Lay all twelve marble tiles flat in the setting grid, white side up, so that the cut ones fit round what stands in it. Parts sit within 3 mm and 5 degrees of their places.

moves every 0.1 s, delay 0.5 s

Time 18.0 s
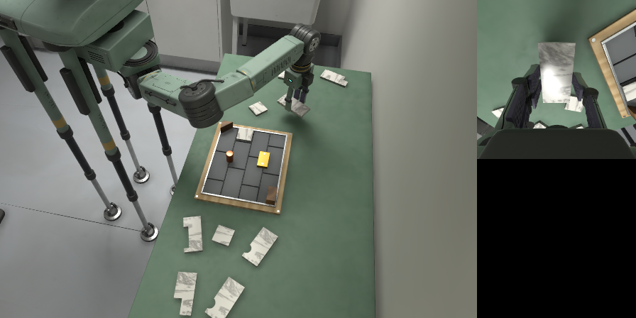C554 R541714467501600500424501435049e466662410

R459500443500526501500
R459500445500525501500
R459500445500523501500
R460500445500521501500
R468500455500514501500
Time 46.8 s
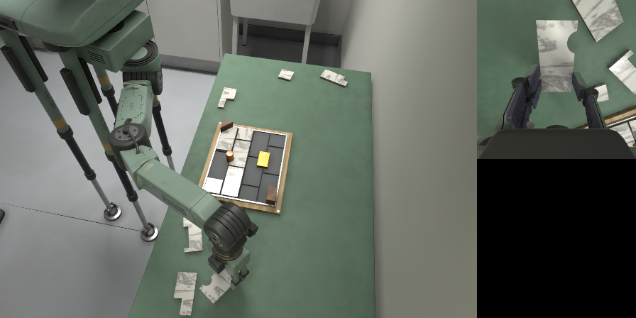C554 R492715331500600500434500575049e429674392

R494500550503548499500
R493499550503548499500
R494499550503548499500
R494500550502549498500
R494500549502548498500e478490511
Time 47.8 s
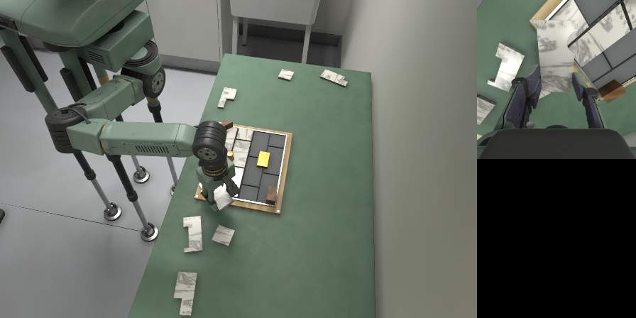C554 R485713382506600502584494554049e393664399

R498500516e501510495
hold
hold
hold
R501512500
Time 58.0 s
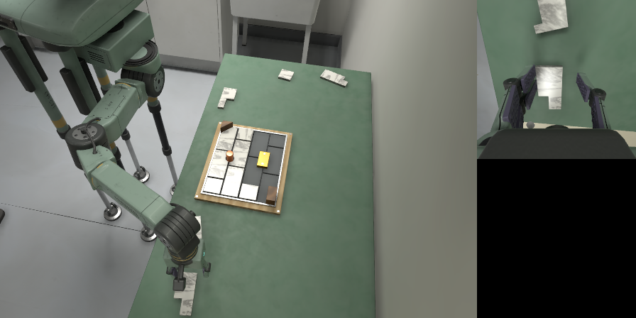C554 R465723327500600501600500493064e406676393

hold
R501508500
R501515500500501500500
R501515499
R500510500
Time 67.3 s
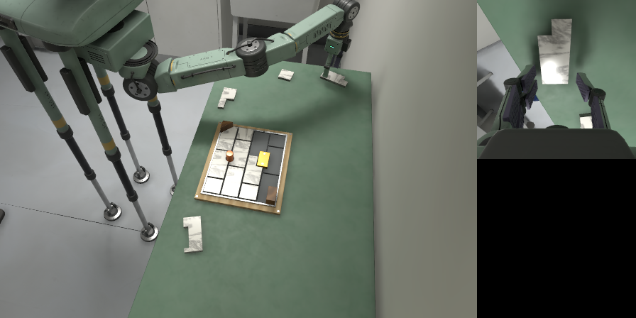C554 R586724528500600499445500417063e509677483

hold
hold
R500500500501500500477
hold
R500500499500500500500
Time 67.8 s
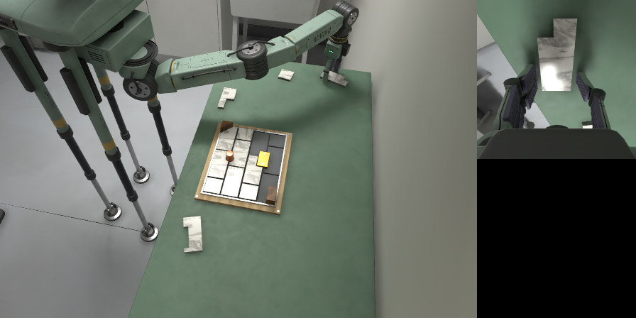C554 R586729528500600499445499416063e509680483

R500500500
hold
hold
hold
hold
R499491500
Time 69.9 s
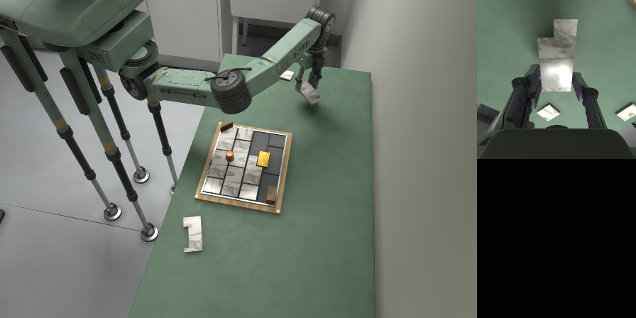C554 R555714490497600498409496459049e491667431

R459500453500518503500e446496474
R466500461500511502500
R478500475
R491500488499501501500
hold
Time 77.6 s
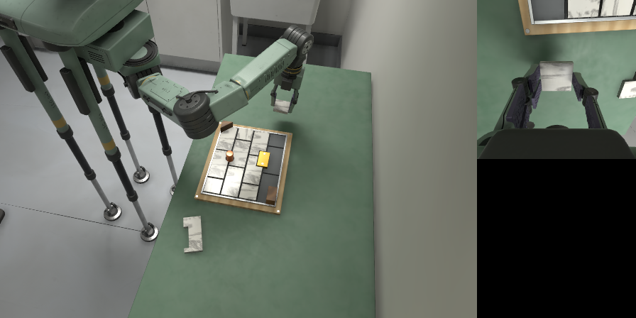C554 R534713467493600502403492525049e471666411

hold
hold
R500500500500499500500
hold
hold
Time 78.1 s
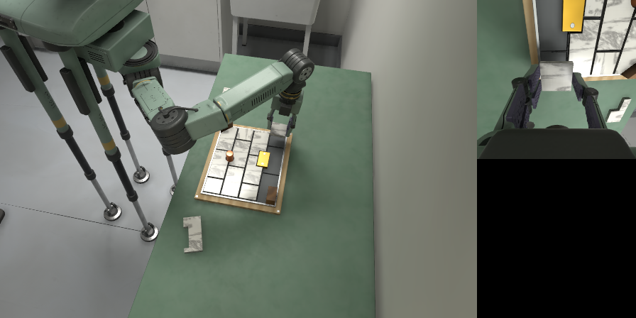C554 R530714443491600502403490521049e457670402

R500512500
R500524500
R500526500
R500519500
R500512500
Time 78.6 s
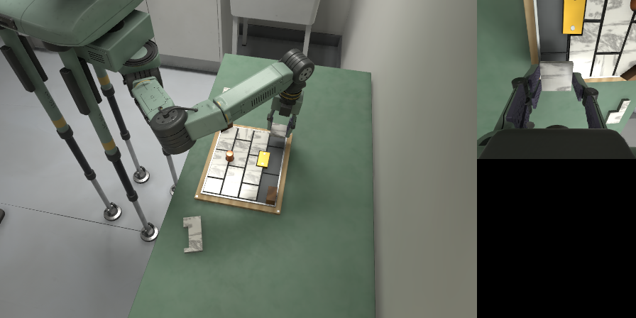C554 R530714443490600502403490520049e457669402

R500508500
R500504500
hold
R500500500
hold
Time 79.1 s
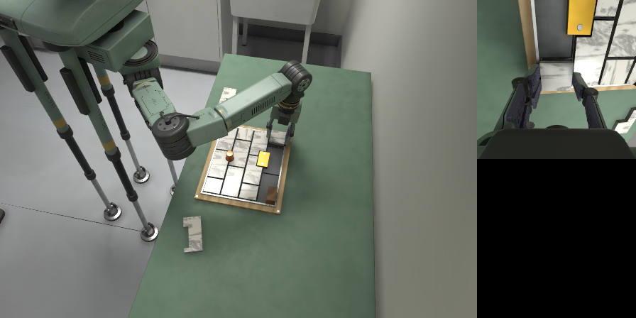C554 R530724443490600502403490520049e457675400

R500500500500500500515
hold
hold
hold
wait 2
R499498501
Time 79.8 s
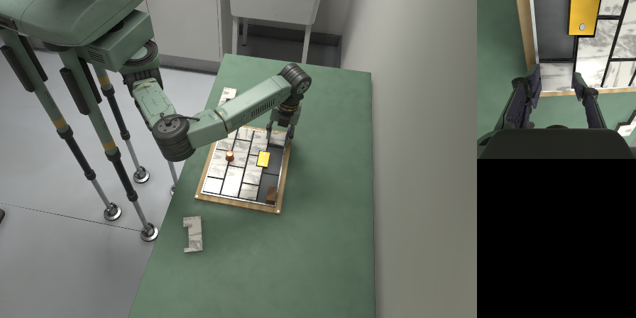C554 R530725443491600502403490520049e457675400

R495489508
R488480517
R476485534500500498500
R466496548499500498500
R461503556499501497500
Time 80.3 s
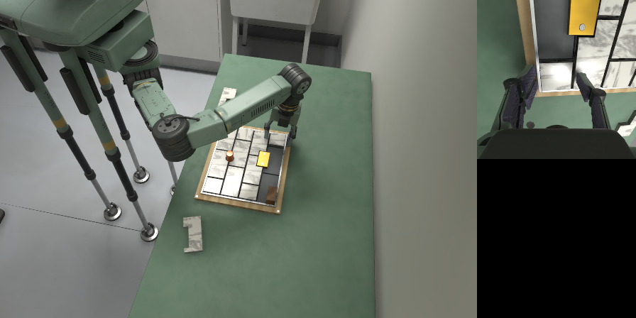C554 R530725443491600502403490520064e457675400

R459504558500501497500
R460505556
R459505557500500498500
R459505558500500497500
R461505555e529493519
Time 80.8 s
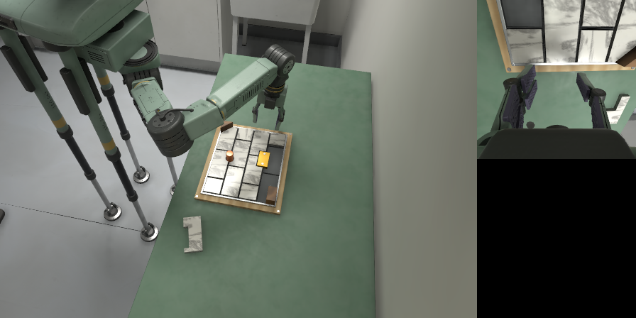C554 R519720460493600501402493520064e455671400

R466504548501501499500e534503520
R475503536e528503518
R487502520
hold
R499500501
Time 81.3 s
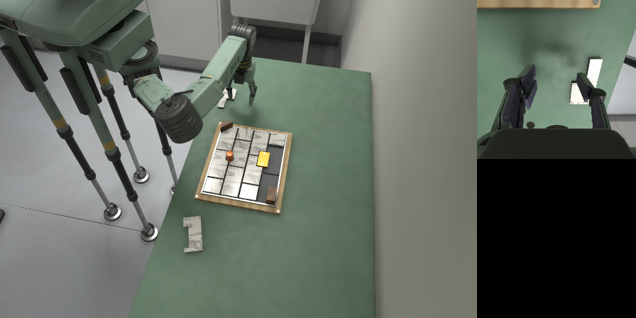C554 R498722489499600499402500521064e461664406

hold
R500501500
R501508500
R500515499
R499514499
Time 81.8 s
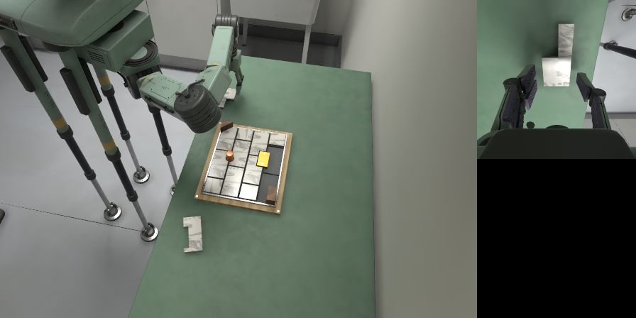C554 R489724502500600500402500522064e472663413

R500509500
hold
R500502500
hold
R500500500
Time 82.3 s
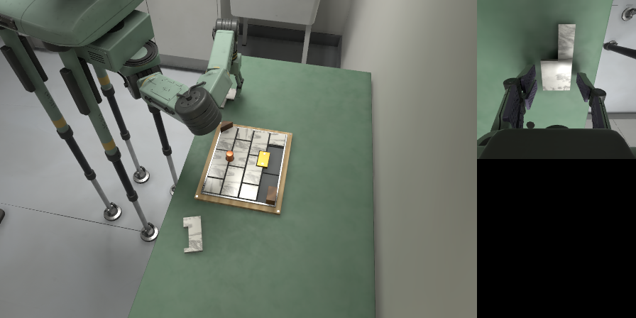C554 R489728502500600500402500522064e472664413

R500500500500499500477
hold
R500500500
hold
hold
hold
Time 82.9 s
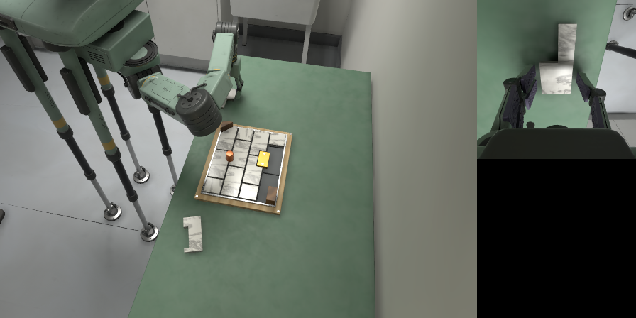C554 R489729502500600500402500522064e473665413

hold
hold
R500497500
R500483499
R502469495
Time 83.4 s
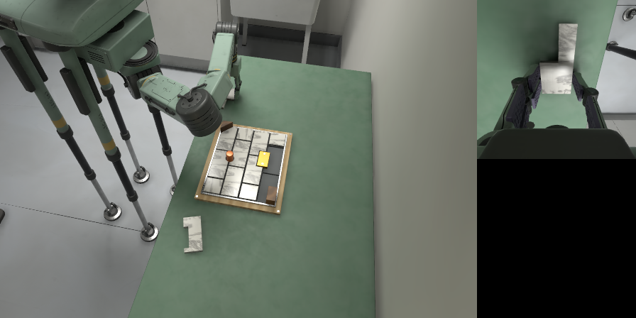C554 R489729502500600500402500521049e473666413

R508464478
R514468459500500501500
R518480444500500502500
R520493439500500502500
R521499436500500502500e456510478
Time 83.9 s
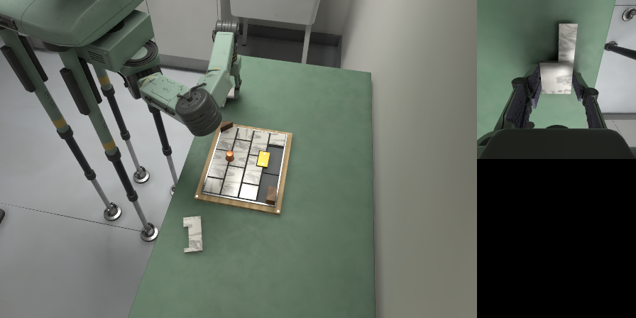C554 R489727502500600500402500521049e472665413

R521500436499500502500e460503484
R521500434499500502500e462494490
R521501436499500502500e469495493
R522500435499500502500e477499495
R521500436e482493499
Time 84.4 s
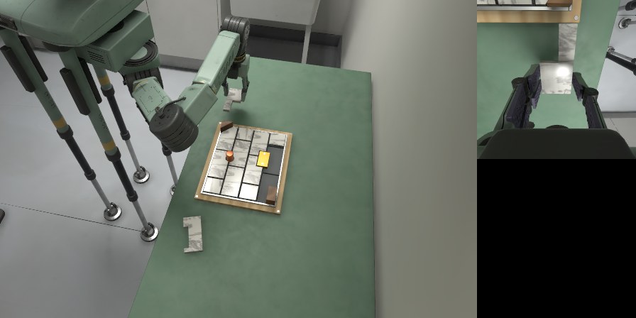C554 R496713480498600501402498521049e455670401

R522500435500500501500e488492500
R521500436500500501500e497499500
R522501435499500502500
R521501437
R518500448499499501500e510499502
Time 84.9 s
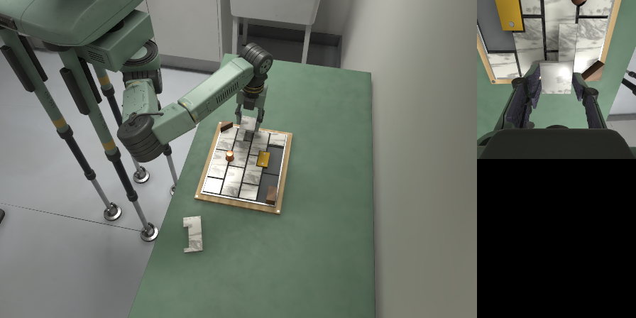C554 R507713446494600502402494521049e438670395

R513500461e507488505
R508500479e503489504
R503500493e500495502
hold
hold
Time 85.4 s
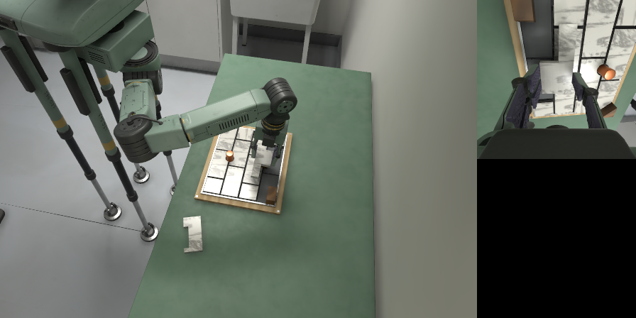C554 R518713412491600503403490521049e437670395

hold
hold
R501500501
hold
hold
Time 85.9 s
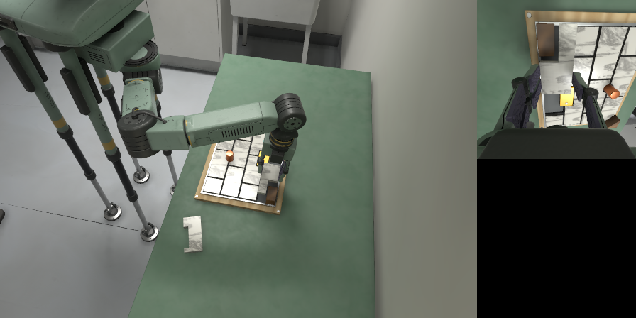C554 R521714402490600502403490520049e438667396

hold
R500512500
R500524500
R500525500
R501518500
R500512500
R500509500
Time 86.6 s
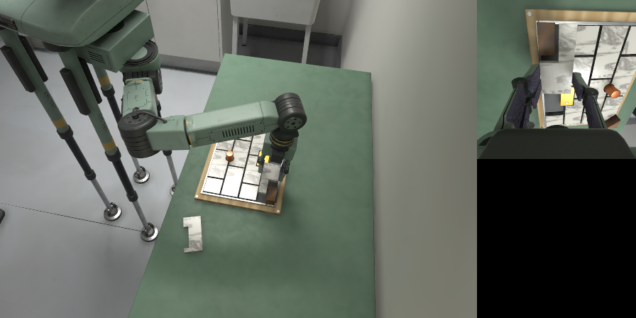C554 R522715402490600502403490520049e438667396

hold
hold
hold
hold
hold
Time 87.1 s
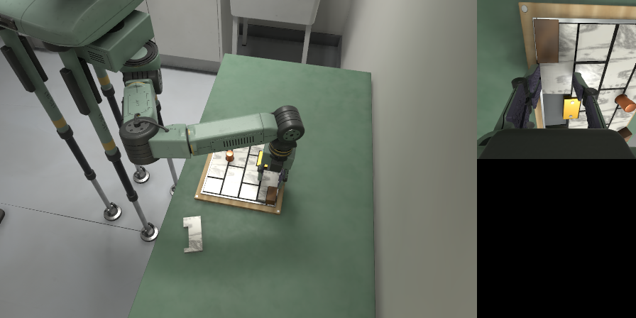C554 R522724402490599502403490520049e438671395

hold
hold
R499500499500500500514
hold
R500500500
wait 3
R499491500
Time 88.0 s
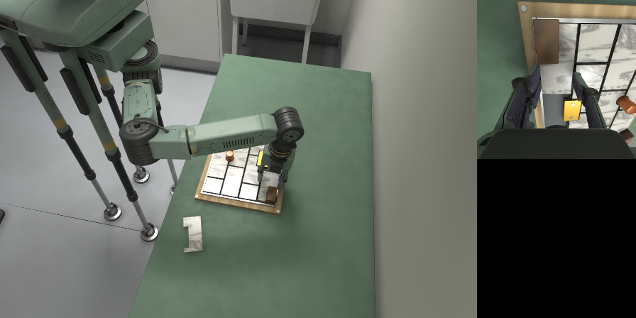C554 R522725402490599502403490520052e438672394

R498475499
R485470491500499499500
R463480479500496498500
R446493468500493498500
R442500466500490497500
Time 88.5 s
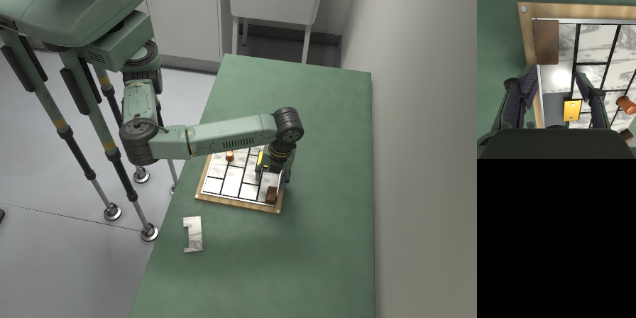C554 R522725402490599502403490520063e438672394

R441506466500489497500
R441511466500489497500
R442513466500489498500e441501512
R442514466500489498500e444499516
R447512470500490498500
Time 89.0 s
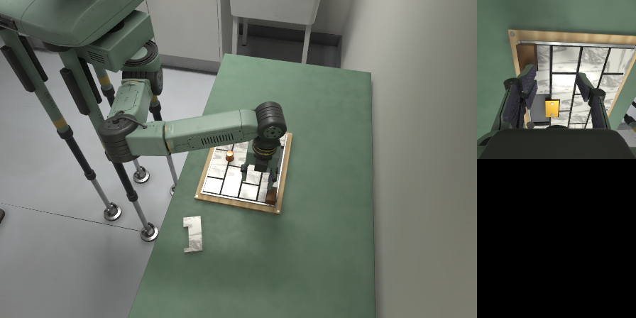C554 R508715394493600501401493515063e424668394

R457510476500494498500
R472506484
R488502493500499501500
hold
hold
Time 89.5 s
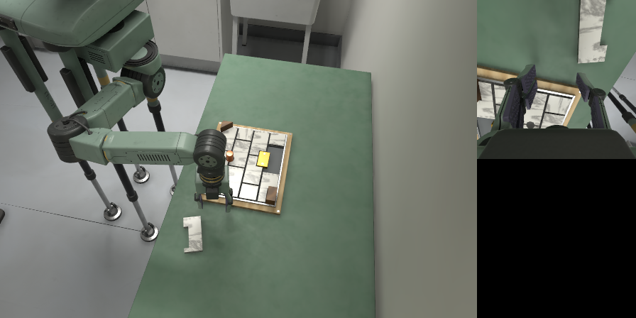C554 R474721374499600500400499493063e386674399

hold
R500508500
R501516500
R500516501
R500510501
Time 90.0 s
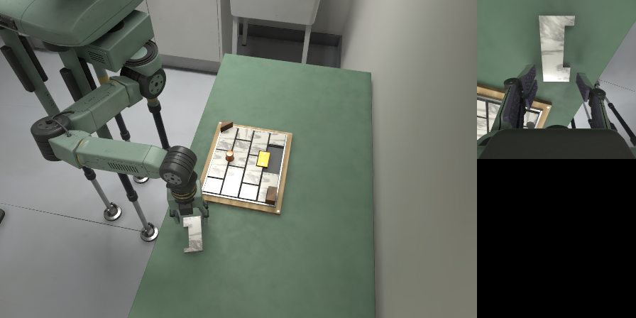C554 R464723369500600500401500488063e381676401

R500504500
hold
hold
R500500500
R500500500500500500478
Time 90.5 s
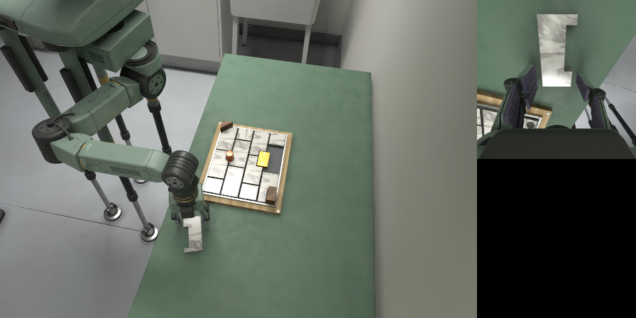C554 R465728369500600500401500488063e381678400

hold
hold
hold
hold
hold
hold
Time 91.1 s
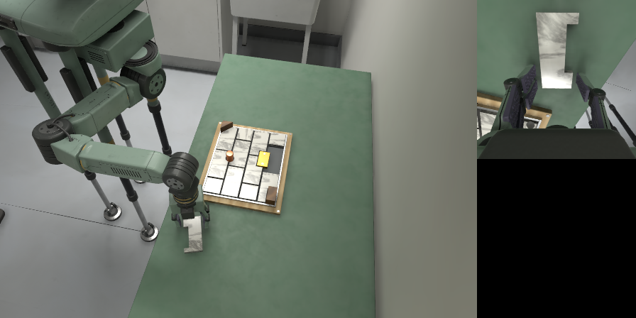C554 R465729369500600500401500488062e381679400

hold
R500498500
R500485501
R504470504
R517464516499502500500
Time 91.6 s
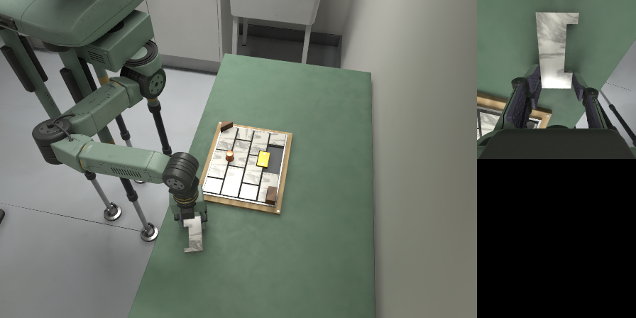C554 R465729369500600500401500488049e381679400

R531468530500504501500
R541479540500506502500
R546490545500507502500
R547497546500508502500
R547500547501508502500
